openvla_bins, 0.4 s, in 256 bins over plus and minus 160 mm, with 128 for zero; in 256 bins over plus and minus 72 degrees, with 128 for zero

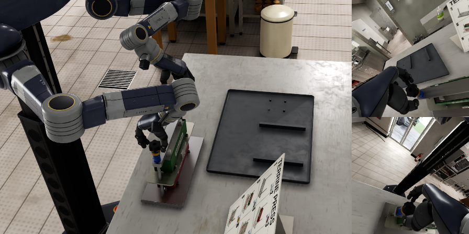R -63 82 1336, 10 76 64, -86 -26 44, 45, tips 15 17 124, 24 77 126, 7 76 125, -10 40 66, -22 39 59. L 5 -88 1528, 10 77 63, -99 10 3, 44, tips 15 -17 124, 24 -76 125, 6 -76 126, -10 -40 66, -21 -39 60. Base. Camera 1151, -10 -76 -64

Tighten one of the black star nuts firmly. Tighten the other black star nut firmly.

128 127 128 126 111 114 118 128 128 128 128 128 128 128 128 128 128 128 128 128 128 128 128 127 129 128 128 128 119 128 128 128 128 128 128 128 128 128 128 128 128 128 128 128 128 128 128
